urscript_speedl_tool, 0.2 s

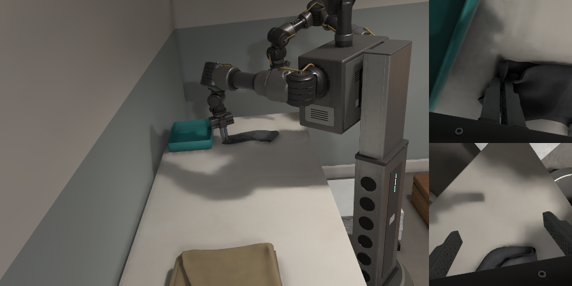R 243 715 1973, 0 100 0, 86 0 -51, 110. L -46 851 1802, 9 100 2, 97 -9 21, 4. Base. Camera 867, -5 43 90, 99 11 0

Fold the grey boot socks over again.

speedl(in_tool([0.000, 0.000, 0.000, 0.00, 0.00, 0.00]), a=5) # right
rq_move(0) # right
speedl(in_tool([0.001, 0.000, -0.010, 0.01, -0.01, 0.02]), a=5) # left
rq_move(254) # left
set_base([0.000, 0.000, 0.00])
